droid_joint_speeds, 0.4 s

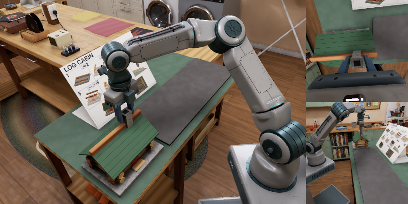R joints -118 -45 -98 88 -45 86 60, 561 -127 187, 1 0 -100, -64 -77 0, 44. Torso joints 455. Camera 457 456 721, 1 -77 -64, -100 4 -6

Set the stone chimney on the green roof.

[0.03, 0.21, 0.15, -0.22, 0.19, 0.29, -0.07, 0.60, 0.000]
